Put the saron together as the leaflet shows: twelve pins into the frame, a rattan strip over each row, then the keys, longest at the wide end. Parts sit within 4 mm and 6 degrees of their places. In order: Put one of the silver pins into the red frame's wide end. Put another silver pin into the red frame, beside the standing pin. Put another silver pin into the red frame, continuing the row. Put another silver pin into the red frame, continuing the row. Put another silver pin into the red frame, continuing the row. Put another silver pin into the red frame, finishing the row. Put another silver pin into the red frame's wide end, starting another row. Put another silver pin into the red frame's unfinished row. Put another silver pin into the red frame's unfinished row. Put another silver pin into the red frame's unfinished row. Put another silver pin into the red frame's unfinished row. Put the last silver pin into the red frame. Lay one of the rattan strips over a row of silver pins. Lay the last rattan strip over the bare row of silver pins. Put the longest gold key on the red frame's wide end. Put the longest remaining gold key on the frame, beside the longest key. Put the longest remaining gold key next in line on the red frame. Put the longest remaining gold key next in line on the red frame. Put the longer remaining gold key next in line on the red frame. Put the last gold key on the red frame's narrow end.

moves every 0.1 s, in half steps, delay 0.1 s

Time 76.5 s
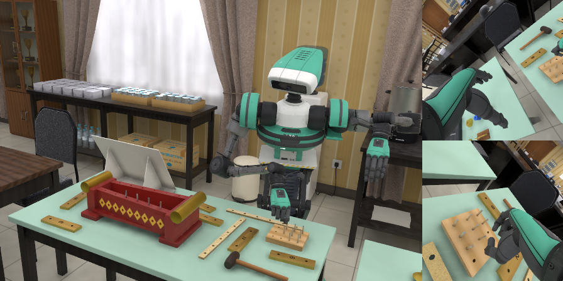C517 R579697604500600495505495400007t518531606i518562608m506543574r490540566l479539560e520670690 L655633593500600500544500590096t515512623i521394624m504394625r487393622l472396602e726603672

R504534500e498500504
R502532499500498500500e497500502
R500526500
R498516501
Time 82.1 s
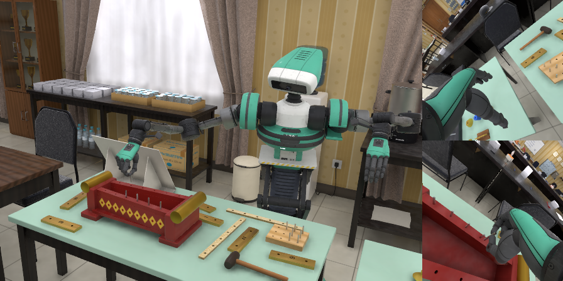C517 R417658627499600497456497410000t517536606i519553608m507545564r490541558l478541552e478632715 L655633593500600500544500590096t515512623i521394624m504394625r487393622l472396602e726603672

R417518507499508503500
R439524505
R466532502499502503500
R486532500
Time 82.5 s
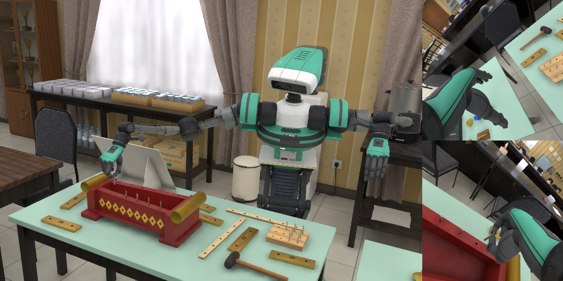C517 R401663629499600496452496413000t517536606i519553608m507545564r490541558l478541552e478628704 L655633593500600500544500590096t515512623i521394624m504394625r487393622l472396602e726603672

R498522497
R502508499
hold
R500498500
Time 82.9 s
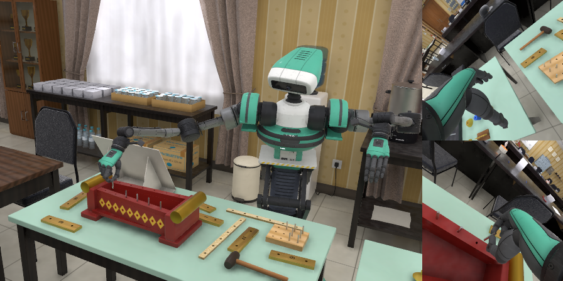C517 R401667629498600496451496413000t517536606i519553608m507545564r490541558l478541552e478629702 L655633593500600500544500590096t515512623i521394624m504394625r487393622l472396602e726603672

hold
hold
hold
R503504501
R507508503498500501500
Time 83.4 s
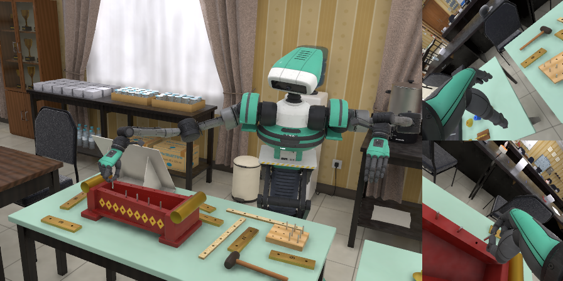C517 R401667629498600496451495413000t517536606i519553608m507545564r490541558l478541552e478629702 L655633593500600500544500590096t515512623i521394624m504394625r487393622l472396602e726603672

R508508505
R508508505497500502500
R507508503
R507508503496500500500
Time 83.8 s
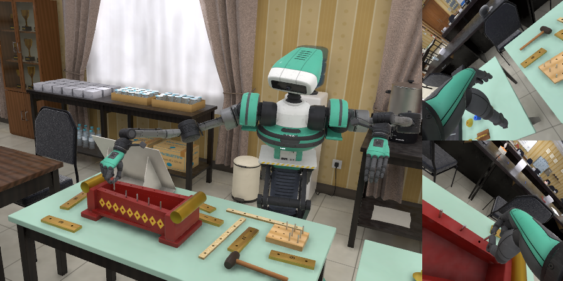C517 R402669629496600494451493413000t517536606i519553608m507545564r490541558l478541552e478631706 L655633593500600500544500590096t515512623i521394624m504394625r487393622l472396602e726603672

R505508504
R505510504498500501500t501503499i501496498r500501499
R505510504498500501500
R506508501496500500500
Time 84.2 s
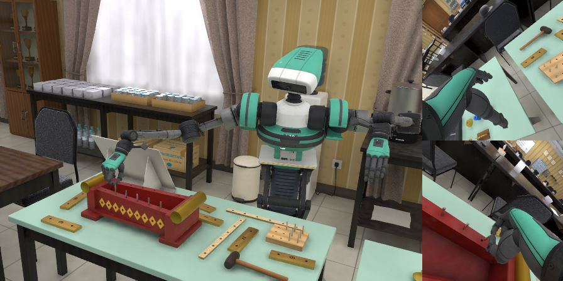C517 R403671630496600492452491413000t518536606i519553608m507545564r490542557l478541552e479633709 L655633593500600500544500590096t515512623i521394624m504394625r487393622l472396602e726603672

R504508502
R503508501
R500508500
R497506499
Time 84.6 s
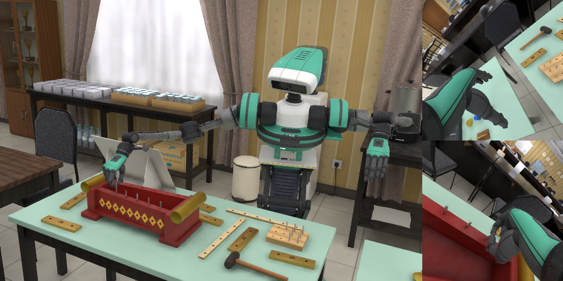C517 R404673630496599491452490413000t518536606i519553608m507545564r490542557l478541552e479634711 L655633593500600500544500590096t515512623i521394624m504394625r487393622l472396602e726603672

R496506498
R496506498
R497504499
R498504501
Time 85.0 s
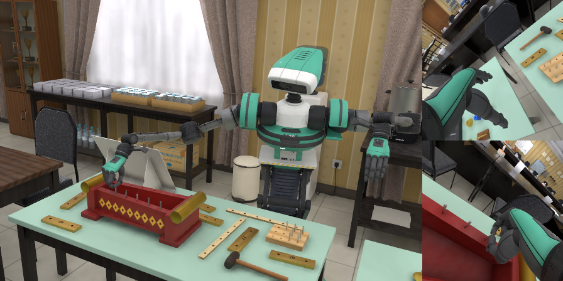C517 R403674630496599491452490413000t518536606i519553608m507545564r490542557l478541552e479634709 L655633593500600500544500590096t515512623i521394624m504394625r487393622l472396602e726603672

R500506500
R502506499
R503508501
R501508502
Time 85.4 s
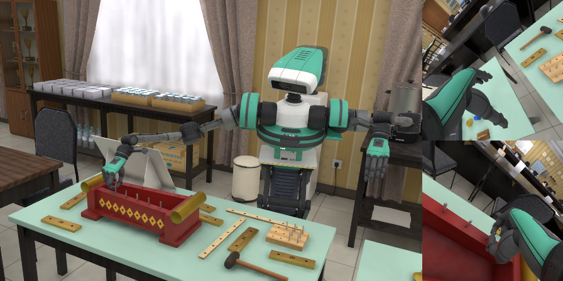C517 R403675630496599491452490413000t518536606i519553608m507545564r490542557l478541552e479635709 L655633593500600500544500590096t515512623i521394624m504394625r487393622l472396602e726603672

R500510500
R500508500
R500508500
R500508500
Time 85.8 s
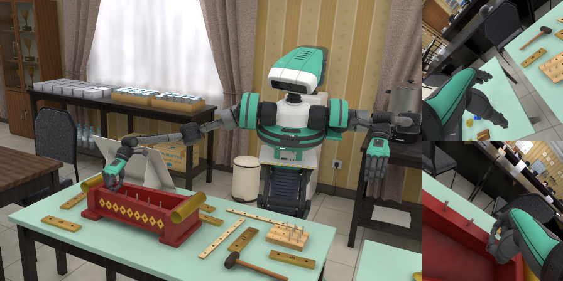C517 R403678630496599491452490413000t518536606i519553608m507545564r490542557l478541552e480636709 L655633593500600500544500590096t515512623i521394624m504394625r487393622l472396602e726603672

R500506500
hold
R501502502
hold
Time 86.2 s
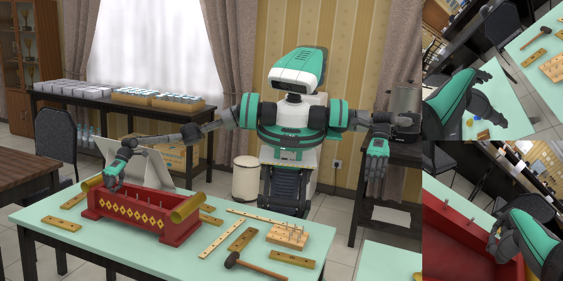C517 R403678630496599491452490413000t518536606i519553608m507545564r490542557l478541552e480636709 L655633593500600500544500590096t515512623i521394624m504394625r487393622l472396602e726603672

R500500500
hold
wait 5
Rt500501499i500498499
Rt500499500i500501500
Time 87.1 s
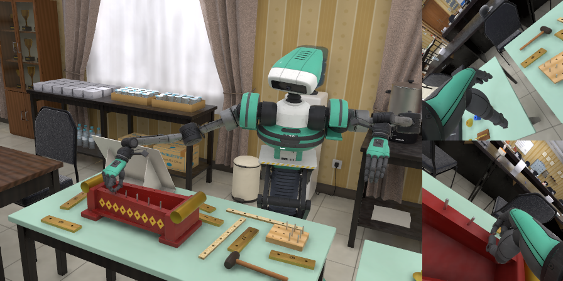C517 R403678630496599491452490413000t518536606i519553608m507545564r490542557l478541552e480636709 L655633593500600500544500590096t515512623i521394624m504394625r487393622l472396602e726603672

R500496500
R500482500t500498500i500502500
R504464500t500497501i500502500
R525458498t500496500i499504500
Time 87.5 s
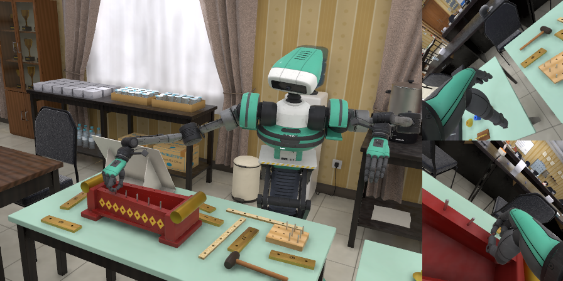C517 R403677630496599491452490413000t518535606i519554608m507545564r490542557l478541552e480636709 L655633593500600500544500590096t515512623i521394624m504394625r487393622l472396602e726603672

R553462497502498499500t500496500i499508500m500499504r500499504l500499503
R581478497502496499500t500498500m500499507
R599492492500494500500t500501500m500499507
R610502490502494499500t500501500m500500505r500500502l500500502
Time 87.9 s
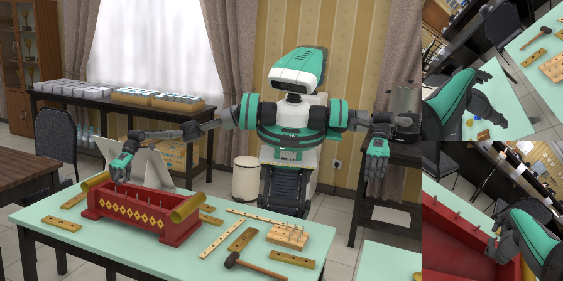C517 R413670629495600491453490412007t517530606i518562608m507544568r490541560l478540554e480635718 L655633593500600500544500590096t515512623i521394624m504394625r487393622l472396602e726603672

R611500492502494499500m500500503r500500502
R611500492501494497500r500500502l500500502
R610500490501494497500m500500501r500500502
R611498489501494497500r500500502l500500502
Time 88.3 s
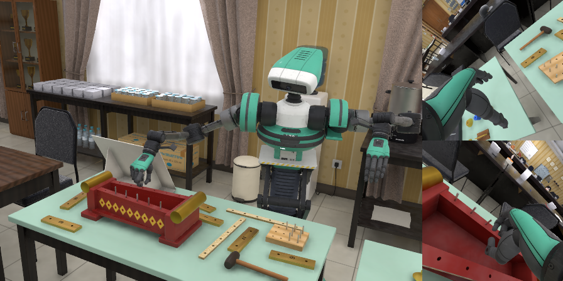C517 R436670627495600492457491410007t518531606i518563608m507543573r490541563l478540556e484642727 L655633593500600500544500590096t515512623i521394624m504394625r487393622l472396602e726603672

R611500489502492499500r500500502
R611500489502492499500l501500501
R611500489501494497500r500499501
R610500490501494497500m500500501r500499501l501499501
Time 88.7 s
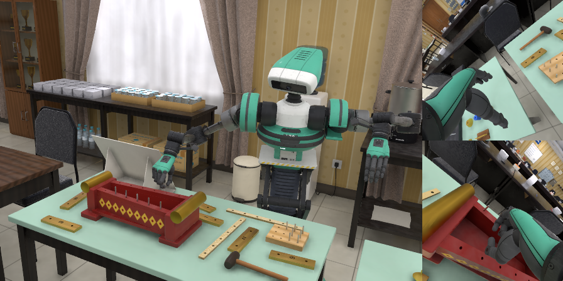C517 R460670624496600492461491408007t518531606i518563608m507543574r490541565l478540558e487646731 L655633593500600500544500590096t515512623i521394624m504394625r487393622l472396602e726603672

R610502490502492499500
R610504490502492499500
R610506490501494497500
R610510490501494497500
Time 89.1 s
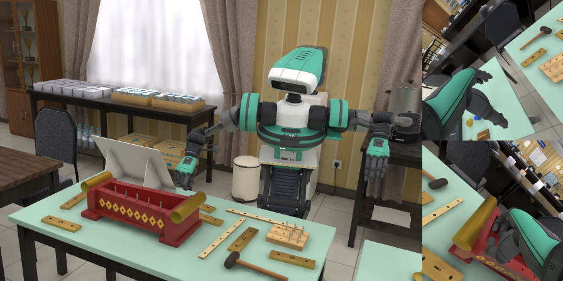C517 R484671622496600493465492407007t518531606i518563608m507543574r490540566l479539559e489648730 L655633593500600500544500590096t515512623i521394624m504394625r487393622l472396602e726603672

R609514488502494499500
R609518488502494499500
R607522489501492497500
R607524489501492497500
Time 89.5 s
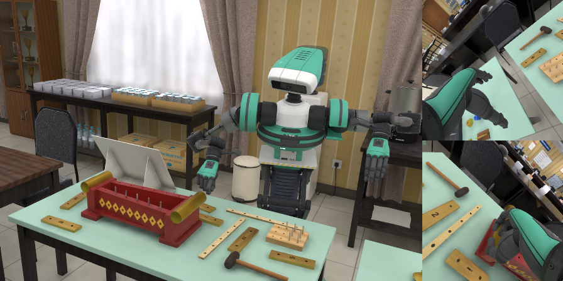C517 R507674620497600494469493405007t518531606i518563608m507543574r490540566l479539559e489651724 L655633593500600500544500590096t515512623i521394624m504394625r487393622l472396602e726603672

R607524489500494500500
R607524489500494500500
R607524489502494499500
R605526491502494499500
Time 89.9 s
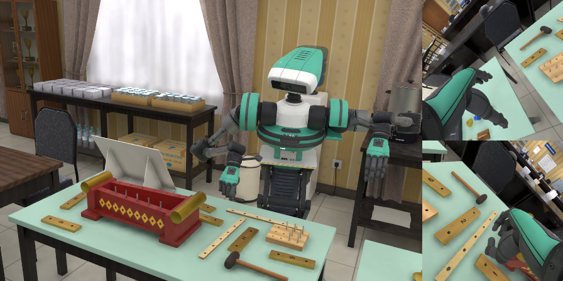C517 R530679617498600494474494404007t518531606i518563608m507543574r490540566l479539559e496659714 L655633593500600500544500590096t515512623i521394624m504394625r487393622l472396602e726603672

R605526491501494497500
R605524491501494497500
R607524489500494500500
R607526489500494500500
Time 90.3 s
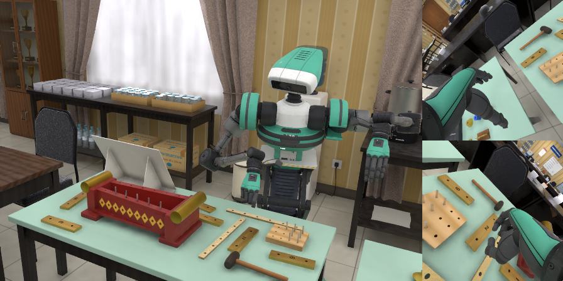C517 R552685615499600495478495403007t518531606i518563608m507543574r490540566l479539559e508668703 L655633593500600500544500590096t515512623i521394624m504394625r487393622l472396602e726603672

R605526491500492500500e562520459
R600524489502494499500e556514462
R589524491501494497500
R559528496
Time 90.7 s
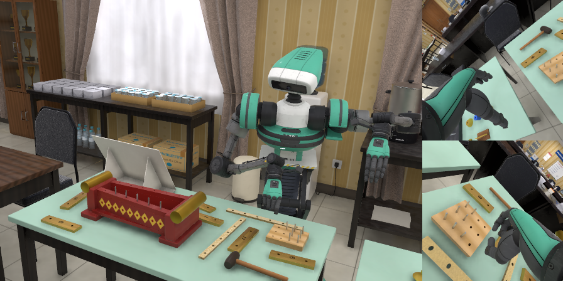C517 R575691613498600496482496402007t518531606i518563608m507543574r490540566l479539559e522673694 L655633593500600500544500590096t515512623i521394624m504394625r487393622l472396602e726603672

R528530499
R507520500500500500500
hold
R500500500
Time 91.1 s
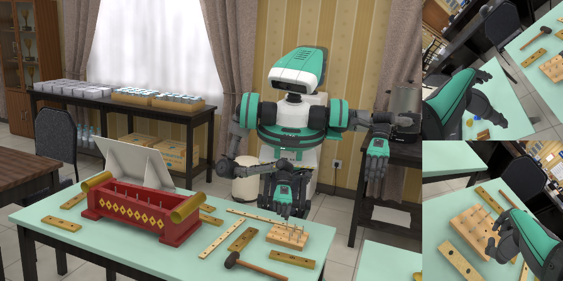C517 R583696612499600496484496401007t518531606i518563608m507543574r490540566l479539559e527674693 L655633593500600500544500590096t515512623i521394624m504394625r487393622l472396602e726603672

hold
R500502500
R504512502
R508524502499498498500
R508530502
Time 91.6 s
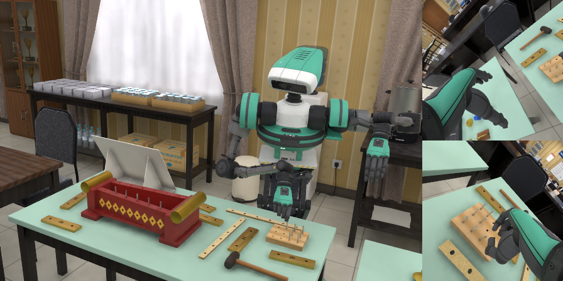C517 R584698612499600496484496401007t518531606i518563608m507543574r490540566l479539559e527674694 L655633593500600500544500590096t515512623i521394624m504394625r487393622l472396602e726603672

R504532502
R503532501
R500528500
R500516500
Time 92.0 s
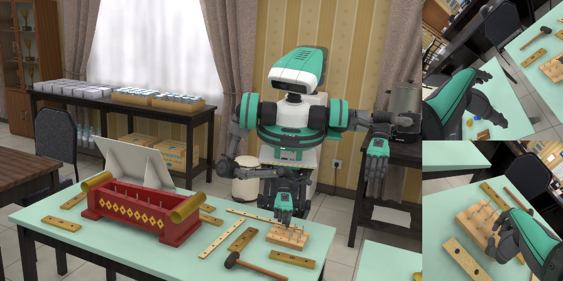C517 R585705612500600496485496401007t518531606i518563608m507543574r490540566l479539559e527675696 L655633593500600500544500590096t515512623i521394624m504394625r487393622l472396602e726603672

hold
hold
Rt500503500i500497499
Rt500505500i500494499
Ri500495500
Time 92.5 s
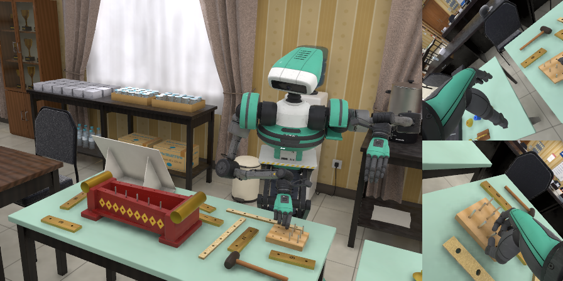C517 R585707612500600496485496401005t518533606i518562608m507543574r490540566l479539559e527675696 L655633593500600500544500590096t515512623i521394624m504394625r487393622l472396602e726603672

Ri501495500
Ri501495500
Rt500501500i501495500
Rt500502500i500495500
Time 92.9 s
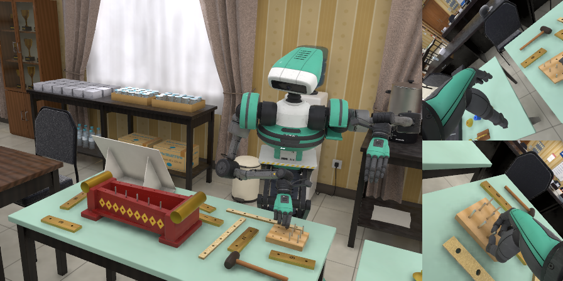C517 R585707612500600496485496401000t517536606i519555608m507543574r490540566l479539559e527675696 L655633593500600500544500590096t515512623i521394624m504394625r487393622l472396602e726603672

Rt500500499i500499499m500500499
Rt500502498i500498498m500500497r500500497l500500498
hold
Rt501504498i501496498m500500497r500500497l501500497
